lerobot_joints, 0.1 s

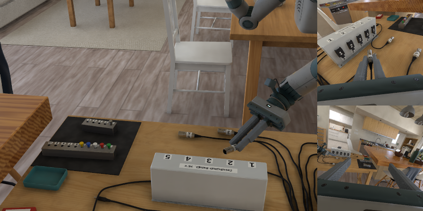R joints 31 27 -3 123 -88 69 -30, 566 -104 377, 32 95 -7, 94 -31 14, 128. L joints 31 97 -97 135 -23 -80 -43, 341 644 68, 63 61 -48, 69 -72 0, 17. Torso joints 742. Camera 371 1613 761, 18 -85 -50, -98 -19 -3
{"right_j1.pos": 31.2, "right_j2.pos": 27.1, "right_j3.pos": -2.6, "right_j4.pos": 123.4, "right_j5.pos": -87.6, "right_j6.pos": 69.0, "right_j7.pos": -30.2, "right_grip.pos": 100, "left_j1.pos": 31.0, "left_j2.pos": 96.9, "left_j3.pos": -96.8, "left_j4.pos": 135.0, "left_j5.pos": -23.4, "left_j6.pos": -79.9, "left_j7.pos": -43.3, "left_grip.pos": 14, "t1.pos": 741.9}

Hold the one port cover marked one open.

{"right_j1.pos": 31.1, "right_j2.pos": 27.1, "right_j3.pos": -2.6, "right_j4.pos": 123.4, "right_j5.pos": -87.6, "right_j6.pos": 69.0, "right_j7.pos": -30.2, "right_grip.pos": 100, "left_j1.pos": 35.2, "left_j2.pos": 91.1, "left_j3.pos": -92.1, "left_j4.pos": 134.5, "left_j5.pos": -5.2, "left_j6.pos": -95.3, "left_j7.pos": -42.5, "left_grip.pos": 0, "t1.pos": 741.9}
